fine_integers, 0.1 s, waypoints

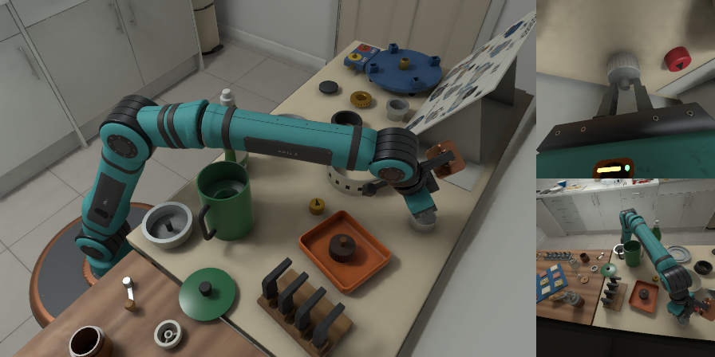R 1007 100 53, 47 21 -86, -41 91 0, 28. Base. Camera 863 -502 765, -24 62 -74, 95 31 -5
100658,10041,5277,-5437,25558,1513,2773,0,0,0

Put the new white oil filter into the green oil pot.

100645,10023,5291,-5316,25575,1483,973,12,27,0
